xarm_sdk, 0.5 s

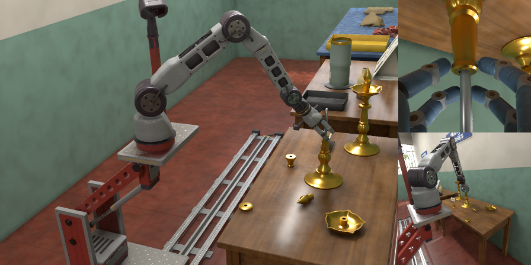R 827 386 972, 56 34 -76, -53 85 0, 30, tips 19 -23 146, 18 23 147, -18 12 144, -18 -11 144. Base. Camera 1136 -1491 1844, -40 82 -41, 91 41 -7
arm.set_servo_cartesian([827.0, 386.3, 972.4, -179.7, 40.9, -147.8])
arm.set_gripper_position(203)
arm.move_thumb(18.5, -22.8, 146.4)
arm.move_index(18.4, 23.3, 147.0)
arm.move_middle(-18.4, 12.5, 144.0)
arm.move_ring(-18.4, -11.3, 143.5)
base.move(0.0, 0.0, 0.0)

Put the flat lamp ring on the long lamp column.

arm.set_servo_cartesian([766.7, 343.2, 993.1, -179.7, 39.4, -148.9])
arm.set_gripper_position(450)
arm.move_thumb(18.5, -42.3, 146.5)
arm.move_index(18.4, 42.5, 146.8)
arm.move_middle(-18.4, 41.0, 146.8)
arm.move_ring(-18.4, -41.3, 146.4)
base.move(0.0, 0.2, 0.0)
